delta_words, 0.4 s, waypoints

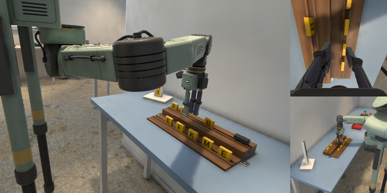R 189 264 654, 0 100 0, -79 0 -61, 32. Base. Camera 1127, 2 32 95, 100 -6 0

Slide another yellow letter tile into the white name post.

R right 10 down 30 near 49 cw 3 B500500500
